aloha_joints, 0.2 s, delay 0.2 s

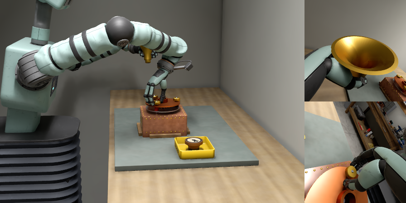R joints 123 43 -112 79 -96 133 -36, 492 -163 979, 0 2 -100, -83 -56 -1, 31, tips 13 18 104, 20 61 105, 6 61 105. L joints 17 75 13 106 140 -57 50, 498 304 1078, 0 -95 -31, -100 0 0, 27, tips 13 -19 104, 19 -58 106, 5 -60 105. Torso joints 187. Base. Camera 349 -1661 1363, 8 97 -25, 100 -9 -1
[0.293, 1.302, 0.235, 1.853, 2.446, -0.990, 0.877, 0.34, 0.013, -0.019, 0.104, 0.019, -0.058, 0.106, 0.005, -0.060, 0.105, 2.152, 0.755, -1.961, 1.378, -1.679, 2.321, -0.622, 0.38, 0.013, 0.018, 0.104, 0.020, 0.061, 0.105, 0.006, 0.061, 0.105, 0.187, 0.000, 0.000, 0.000]

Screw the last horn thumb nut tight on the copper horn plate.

[0.294, 1.304, 0.233, 1.853, 2.445, -0.988, 0.879, 0.15, 0.014, -0.031, 0.102, 0.019, -0.052, 0.104, 0.005, -0.053, 0.103, 2.300, 0.786, -2.019, 1.737, -1.924, 2.045, -1.063, 0.38, 0.013, 0.018, 0.104, 0.020, 0.061, 0.105, 0.006, 0.061, 0.105, 0.187, 0.000, 0.000, 0.000]
